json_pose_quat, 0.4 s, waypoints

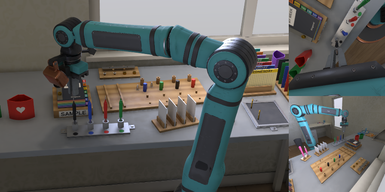R 197 445 173, 1 -1 -100, -44 -90 1, 10. Camera -1189 -23 1047, 84 13 -52, 17 -98 3
{"arm": {"position": [0.197, 0.445, 0.173], "rotation": [0.004, 0.974, -0.228, 0.004], "gripper": 0.010}}

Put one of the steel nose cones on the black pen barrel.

{"arm": {"position": [0.198, 0.445, 0.165], "gripper": 0.000}}
